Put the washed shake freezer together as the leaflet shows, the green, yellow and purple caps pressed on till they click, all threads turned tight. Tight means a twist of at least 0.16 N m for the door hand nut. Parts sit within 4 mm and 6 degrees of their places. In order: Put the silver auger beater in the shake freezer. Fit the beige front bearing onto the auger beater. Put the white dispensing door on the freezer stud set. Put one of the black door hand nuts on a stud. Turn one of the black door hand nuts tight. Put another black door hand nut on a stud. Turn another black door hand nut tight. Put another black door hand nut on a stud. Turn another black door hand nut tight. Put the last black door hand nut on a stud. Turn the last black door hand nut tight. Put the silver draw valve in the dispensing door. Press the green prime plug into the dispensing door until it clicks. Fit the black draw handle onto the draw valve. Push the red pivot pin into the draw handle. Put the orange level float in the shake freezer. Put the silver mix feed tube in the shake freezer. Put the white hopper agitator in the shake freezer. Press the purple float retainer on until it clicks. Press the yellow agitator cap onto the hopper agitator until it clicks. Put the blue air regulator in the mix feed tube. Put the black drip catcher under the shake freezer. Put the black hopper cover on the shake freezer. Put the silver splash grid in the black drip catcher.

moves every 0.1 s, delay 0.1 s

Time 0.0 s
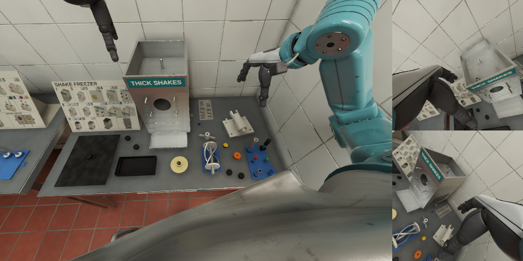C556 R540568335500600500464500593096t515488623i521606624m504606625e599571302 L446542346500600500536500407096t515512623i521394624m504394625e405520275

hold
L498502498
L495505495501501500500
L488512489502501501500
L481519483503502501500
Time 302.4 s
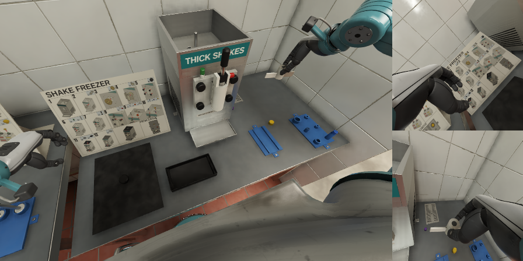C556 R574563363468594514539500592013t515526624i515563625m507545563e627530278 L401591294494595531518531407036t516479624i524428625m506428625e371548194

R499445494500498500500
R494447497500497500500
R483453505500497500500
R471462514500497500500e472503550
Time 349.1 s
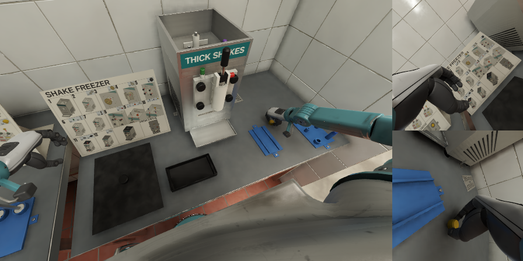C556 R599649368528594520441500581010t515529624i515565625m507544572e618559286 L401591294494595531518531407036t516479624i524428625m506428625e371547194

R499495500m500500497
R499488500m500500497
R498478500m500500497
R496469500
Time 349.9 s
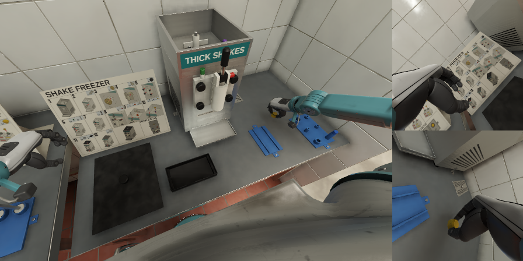C556 R594629369528594520441500580010t515530624i516564625m507544565e623544285 L401591294494595531518531407036t516479624i524428625m506428625e371547194

R478452502500498500500
R477452502500498500500m500501499
R477451502500498501500
R477452502500498501500
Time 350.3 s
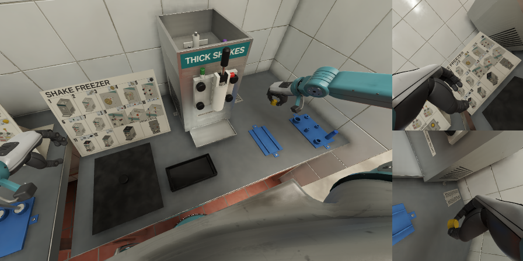C556 R585608370527594521438500579010t515530624i516564625m507544564e624537284 L401591294494595531518531407036t516479624i524428625m506428625e371547194

R477452502500498500500
R477452502499498500500
R477451502499498500500
R477452503500498500500
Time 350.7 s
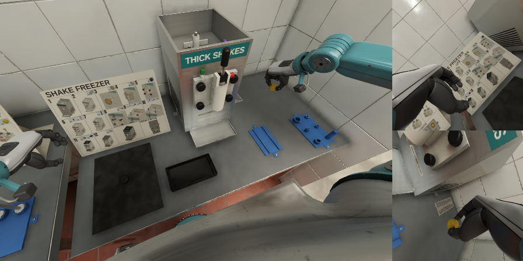C556 R575587371527594522436500577010t515530624i516564625m507545563e623538287 L401591294494595531518531407036t516479624i524428625m506428625e371548194

R477452503500498500500e487515520
R477452502500498500500
R477451503500498500500
R476453504500498500500
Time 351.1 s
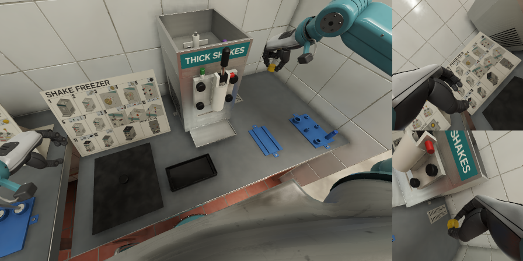C556 R565567371526594523434500575010t515530624i516564625m507545563e616544297 L401591294494595531518531407036t516479624i524428625m506428625e371548194

R472456506500498500500
R467461509500498500500
R462467514500498500500
R458475519500497499500
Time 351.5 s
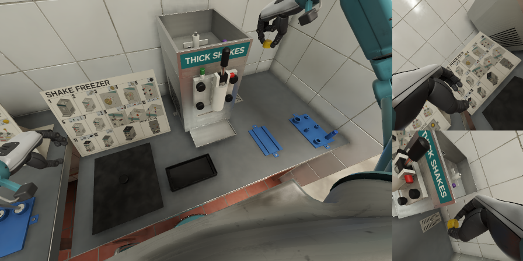C556 R552548375524594524431500573010t515530624i516564625m507545563e599544312 L401591294494595530518531407036t516479624i524428625m506428625e371548194

R455485522500497499500t503516495
R454493524500497500500
R453498526501496500500
R453502527501496500500
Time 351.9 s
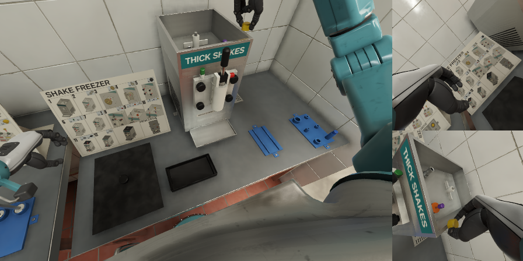C556 R530542386524594524427501569010t516530624i516565625m507545563e580540323 L401591294494595530518531407036t516479624i524428625m506428625e371548194

R454503527501497500500
R454504527501497501500
R455504527501497501500
R456506527501497500500
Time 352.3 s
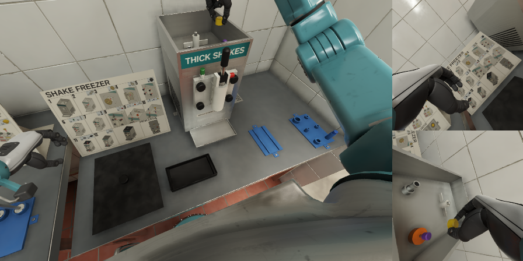C556 R513543395523594525425501566010t516530624i516565625m507545563e560535327 L401591294494595530518531407036t516479624i524428625m506428625e371548194

R462510523501497500500
R470515518
R483516512502499501500
R494514506
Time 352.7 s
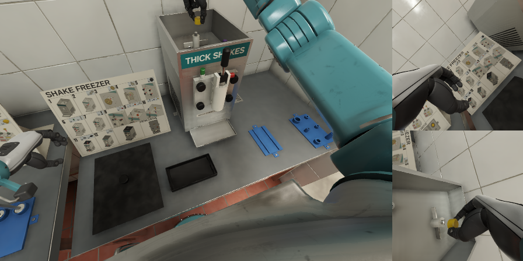C556 R498548404522594526422501563010t516530624i516565625m507545563e546531326 L401591294494595531518531407036t516479624i524428625m506428625e371548194

R500509502
R501504501
hold
hold
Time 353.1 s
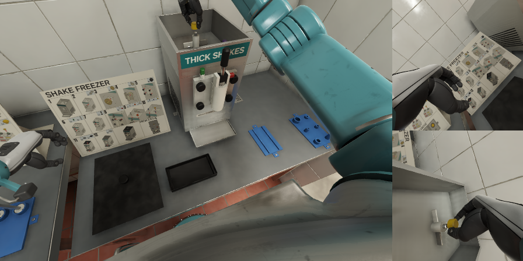C556 R497551405522594527422500563010t516530624i516565625m507545563e546533326 L401591294494595531518531407036t516479624i524428625m506428625e371548194

hold
R501504500
R502508500
R503510501501499500500
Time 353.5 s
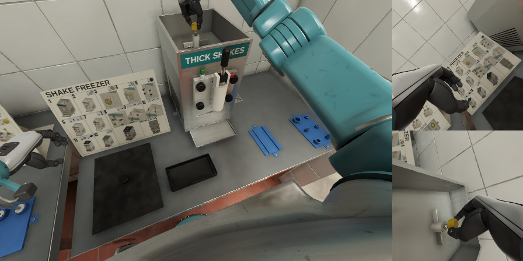C556 R497552405522594527422500563010t516530624i516565625m507545563e547534326 L401591294494595531518531407036t516479624i524428625m506428625e371548194

R502509501
R501507500
R500506500
R500504500
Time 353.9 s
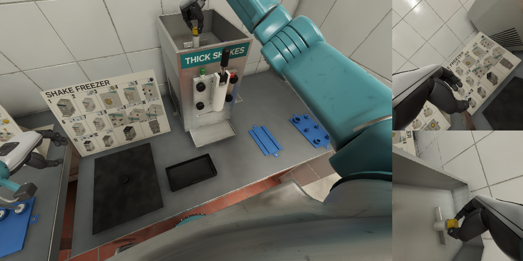C556 R498555405521594528422499562010t516530624i516565625m507545563e549537326 L401591294494595531518531407036t516479624i524428625m506428625e371548194

hold
hold
R500502500t502524491i503477491
R500505500t504531487i505470487
R500507500t503532487
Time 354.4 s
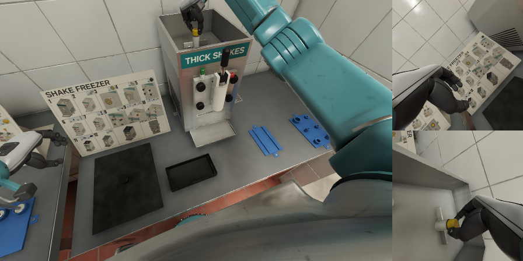C556 R498556405521593528422499562010t516530624i515564625m507545563e549538326 L401591294494595531518531407036t516479624i524428625m506428625e371548194

R500509501t504531487i506469487
R500511501
R500512501
hold
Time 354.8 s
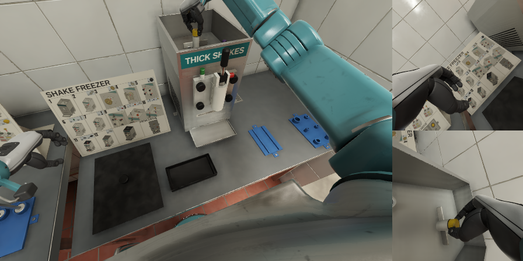C556 R498557405521593529422498562009t515531624i515564625m507545563e549539327 L401591295494595531518531407036t516479624i524428625m506428625e371548194

hold
R500507502
R500503502
R500499501
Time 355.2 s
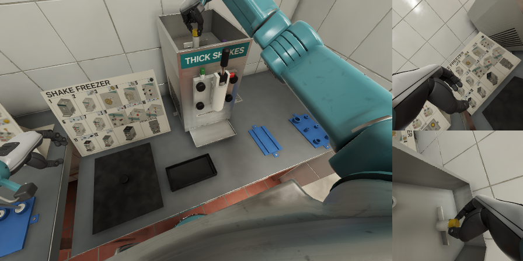C556 R498557405521593529422499562009t516531624i515564625m507545563e549538327 L401591295494595531518531407036t516479624i524428625m506428625e371548194

R500497501
R500497501
R500497501
hold
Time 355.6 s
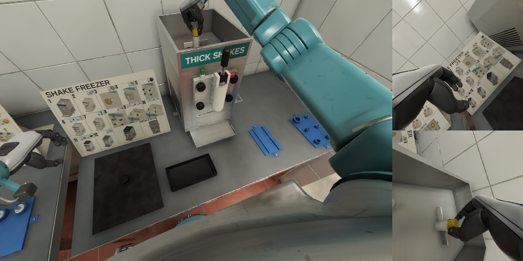C556 R498556405522594528422500562009t517530624i515564625m507545563e548537326 L401591294494595531518531407036t516479624i524428625m506428625e371548194

hold
Rt501517495i503484495
Rt499500500i500499500
Rt500499500i500501500
Rt500499500i500502500
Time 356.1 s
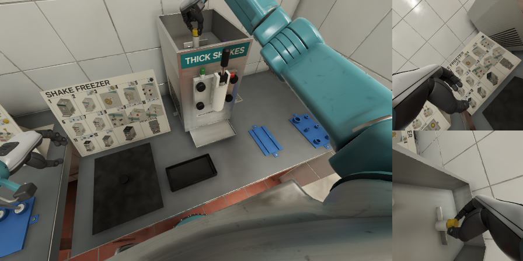C556 R498556405521594528422499562012t517528625i515565626m507545563e548537326 L401591294494595531518531407036t516479624i524428625m506428625e371547194

Rt500499499
Rt500498500i500502500
Rt499492500i500508500m500499504
Rt499488500i500511500m500500506
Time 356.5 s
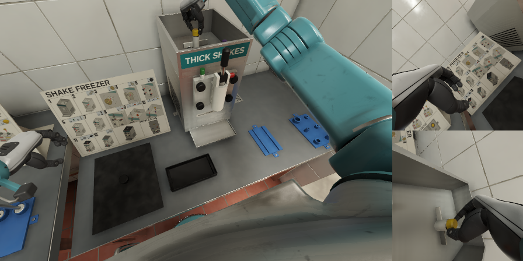C556 R498555405521594528422499562015t517526624i515567626m507545563e548537326 L401591294494595531518531407036t516479624i524428625m506428625e371548194

Rt499491500i500509500m500500506
Rt499495500m500500506
Rm500499505
hold
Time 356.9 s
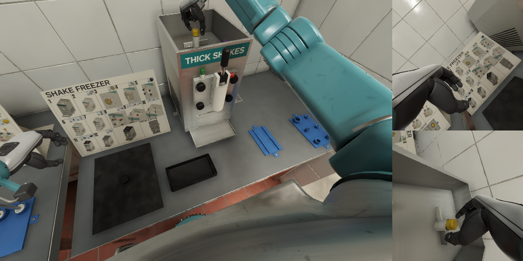C556 R498555405521594528422499562030t516516625i515577626m507544572e548537326 L401591294494595531518531407036t516479624i524428625m506428625e371548194

Rm500500502
hold
R499497499
R498493497
R498483493
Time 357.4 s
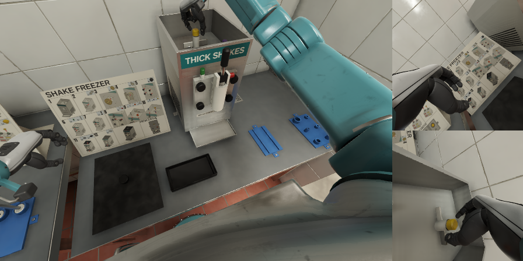C556 R498555405521594528422499562030t515516625i515577626m507544574e548536326 L401591294494595531518531407036t516479624i524428625m506428625e371548194

R497473488
R506468482500503501500e513489501
R522469478500508504500
R539476478499512505500
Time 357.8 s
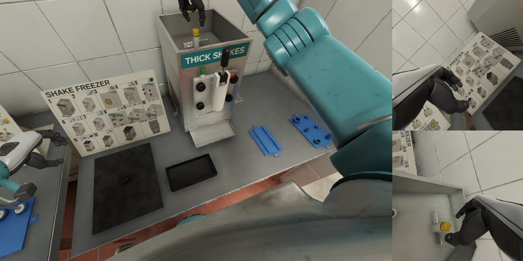C556 R499543399521594528424498565030t515516625i515577626m507544574e554533327 L401591294494595531518531407036t516479624i524428625m506428625e371547194

R548483481499514507500
R551488482500515507500
R553490482500515507500
R553494482499515507500
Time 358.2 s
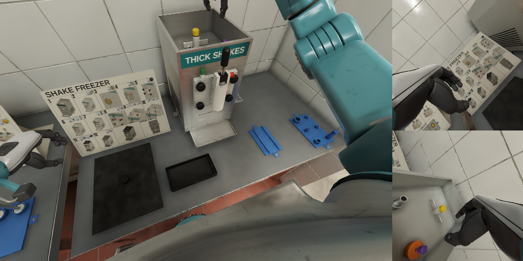C556 R519536390517595525439490578030t515516625i515577626m507544574e572537325 L401591294494595531518531407036t516479624i524428625m506428625e371547194

R553500483499516507500
R553506483499516507500
R552512483499516507500
R551518483499515506500
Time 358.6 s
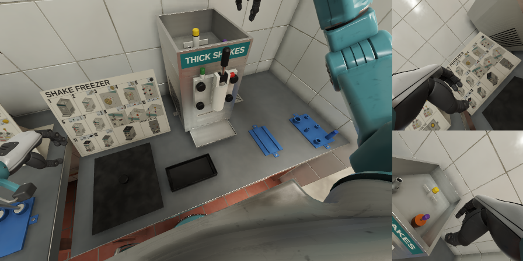C556 R541536383512597521459485590030t515516625i515577626m507544574e590543318 L401591294494595531518531407036t516479624i524428625m506428625e371547194

R548523484500514506500
R546527485500513506500e546508463
R545530485499513506500e547500457
R542529485499513506500
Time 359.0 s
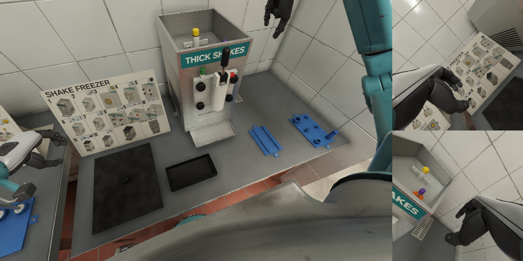C556 R561547376507598519480482596030t515516625i515577626m507544574e610546302 L401591294494595531518531407036t516479624i524428625m506428625e371547194

R538526487500511505500
R535523489500510504500
R532523489500509504500e525432452
R531523488500509505500e513430457
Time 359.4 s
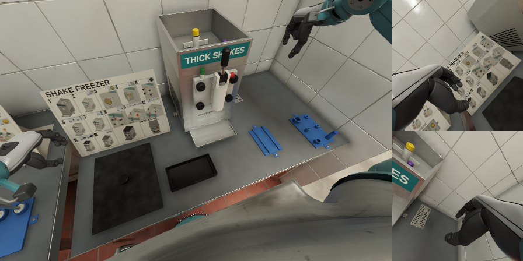C556 R577558371503598519498481598030t515516625i515577626m507544574e625529282 L401591294494595531518531407036t516479624i524428625m506428625e371547194

R536524487500511506500e505447463
R541527486500512506500
R544530485500512506500
R544530485500513506500
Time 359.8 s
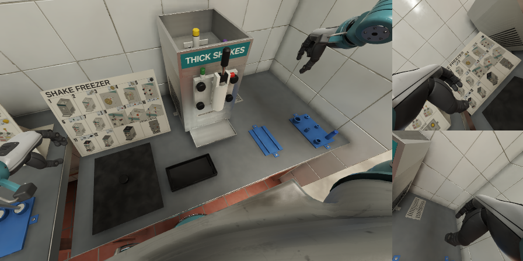C556 R593569365498598519515482597030t515516625i515577626m507544574e626511269 L401591294494595531518531407036t516479624i524428625m506428625e371547194

R544530485500513506500
R544531485500513506500
R544531485500513506500
R544531485500513505500
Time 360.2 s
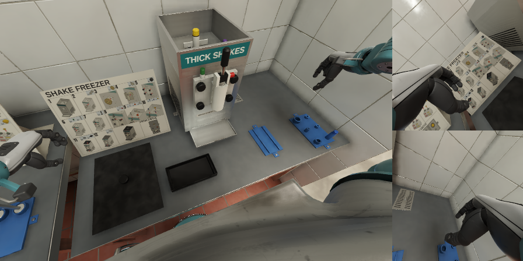C556 R611582359492598520535484592030t515516625i515577626m507544574e627510262 L401591294494595531518531407036t516479624i524428625m506428625e371547194

R544531485500513505500
R544531485500513506500
R543530485500513506500
R543530484500513505500
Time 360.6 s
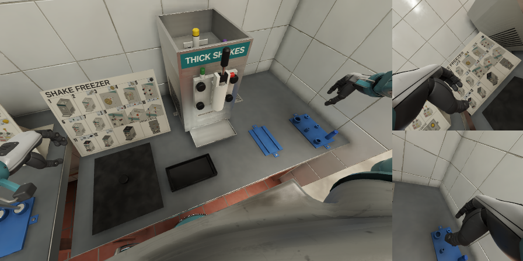C556 R630596353487597522553488584030t515516625i515577626m507544574e629514260 L401591294494595531518531407036t516479624i524428625m506428625e371547194

R544531484500513505500
R544531485500513506500
R543530485500513506500
R543531485500513505500
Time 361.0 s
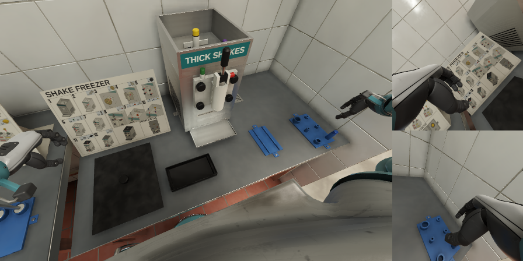C556 R651610345482595525571495571030t515516625i515577626m507544574e630521261 L401591294494595531518531407036t516479624i524428625m506428625e371547194

R540531487500512505500
R532532491500510504500
R521529495500507503500
R510521500500504501500
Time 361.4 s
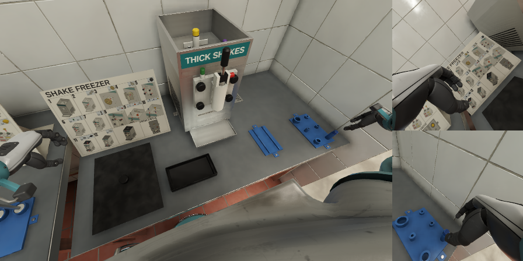C556 R664624341479594528580500560030t515516625i515577626m507544574e630530267 L401591294494595531518531407036t516479624i524428625m506428625e371547194

R503513502
hold
hold
hold
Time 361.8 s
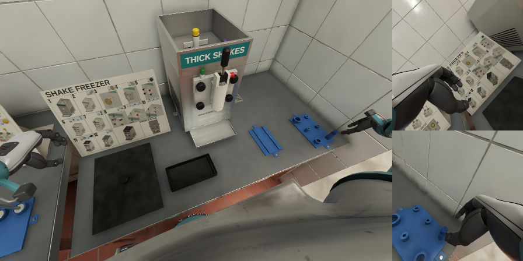C556 R665627342480594528581500559030t515516625i515577626m507544574e630533268 L401591294494595531518531407036t516479624i524428625m506428625e371547194

hold
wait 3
Re501503495
hold
R499500500
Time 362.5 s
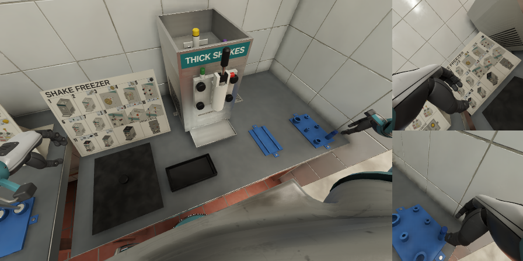C556 R665627342480594528581500559030t515516625i515577626m507544574e630534267 L401591294494595531518531407036t516479624i524428625m506428625e371547194

Re501503493
Re502507493
Re502508492
Re502508491
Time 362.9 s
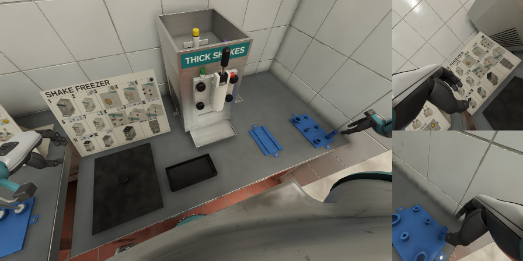C556 R665627342480594528581500559030t515516625i515577626m507544574e631536264 L401591294494595531518531407036t516479624i524428625m506428625e371547194

Re502510490
Re501513488 Le500500500
Re500516487
Re499517486
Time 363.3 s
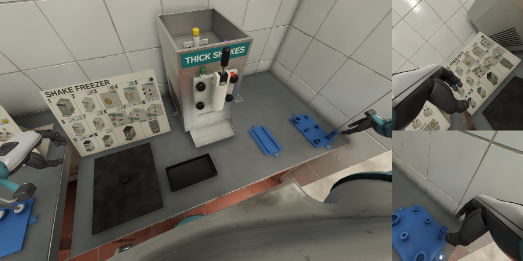C556 R665627342480594528581500559030t515516625i515577626m507544574e631542259 L401591294494595531518531407036t516479624i524428625m506428625e371547194

Re498518486
Re497522487
Re496524488
Re494525488
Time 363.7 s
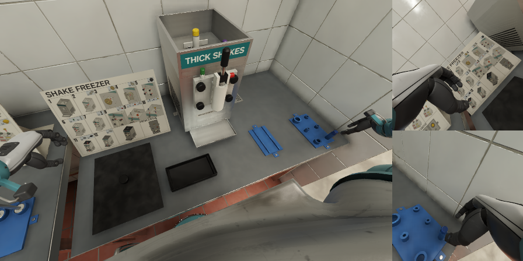C556 R665627342480594528581500559030t515516625i515577626m507544574e630551254 L401591294494595531518531407036t516479624i524428625m506428625e371548194

R500500500e493526490
Re491528492
Re489529494
Re488529497
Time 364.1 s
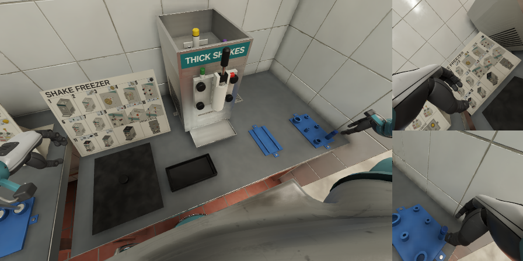C556 R665627342480594528581500559030t515516625i515577626m507544574e626563250 L401591294494595531518531407036t516479624i524428625m506428625e371547194

Re487528500
R499503500t500506500i500494500e488524502
R498506501
R497510502i500494500
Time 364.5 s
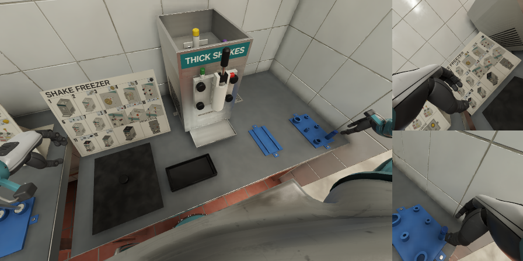C556 R665628342480594528581500559026t515518625i515575626m507544574e622572250 L401591294494595531518531407036t516479624i524428625m506428625e371548194

R496514503t500503499i500496499
R496517504t500509498i501491498m500500498
R496517505t500501500i500498500m499500500
R497514504t500504499i500495499m500500499
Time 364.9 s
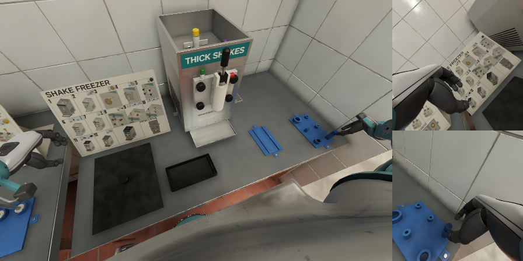C556 R663635344480594528581500559014t516526624i516566625m507544573e620574253 L401591294494595531518531407036t516479624i524428625m506428625e371548194

R498511503t499497501i499504501m500500502
R498507502
hold
Rt500499500
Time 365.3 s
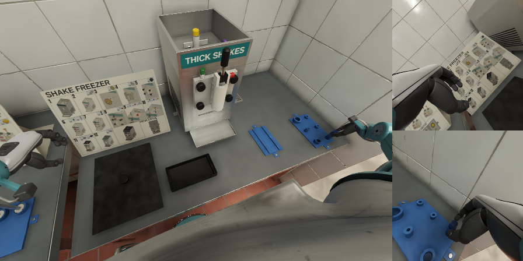C556 R662638345480594528581500559018t515524624i515569625m507543574e619576254 L401591294494595531518531407036t516479624i524428625m506428625e371548194

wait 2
Rt500505500i500495500
hold
Rt500505500i500494500
Rt500504500i500494500
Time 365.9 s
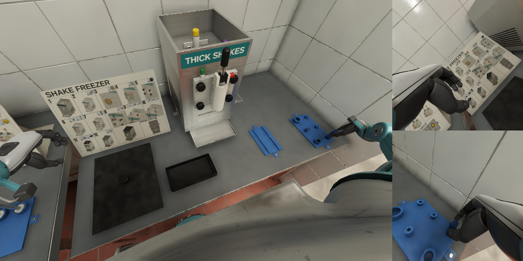C556 R662638345480594528581499559012t515528624i515565626m507544575e619576254 L401591294494595531518531407036t516479624i524428625m506428625e371548194

Rt500504500i500494500
Rt500504500i501494500
Rt500504500i500499500
Rt500499500i500497499
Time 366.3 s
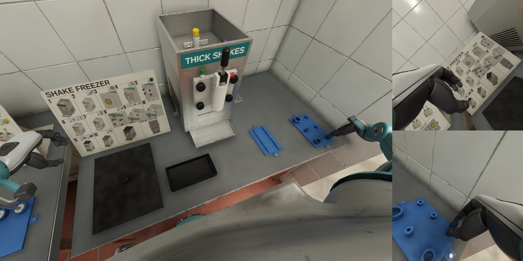C556 R662638345480594528581499559006t515531625i515562626m507544575e619576254 L401591294494595531518531407036t516479624i524428625m506428625e371548194

Rt500505498i501491497m500500499
Rt501511496i502485495m500500497
Rt502516495i503482494
Rm500500497
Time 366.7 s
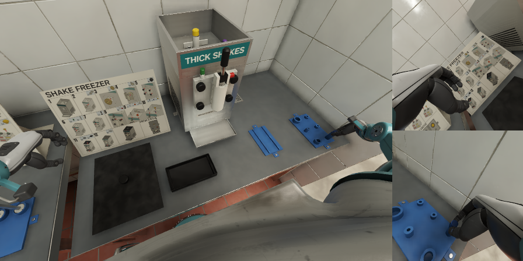C556 R662638345480594528581499559005t515532624i516560625m507544572e619576254 L401591294494595531518531407036t516479624i524428625m506428625e371547194

R500497500m500500497
R500492500m500500497
R500482500i503484494m500500497
R499470500m500500497
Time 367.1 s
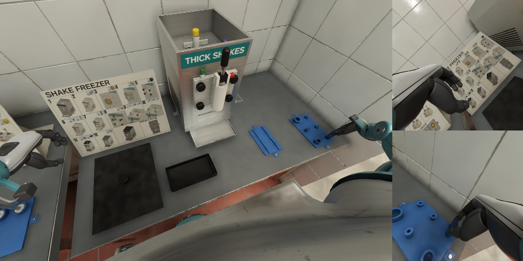C556 R662633345480594528581499559005t515532624i516559626m507544569e620574253 L401591294494595531518531407036t516479624i524428625m506428625e371547194

R492461501500499500500
R481458503500496500500m500500497e506490488
R470460505499493500500e504492489
R462464507499491501500m500500497e504492493
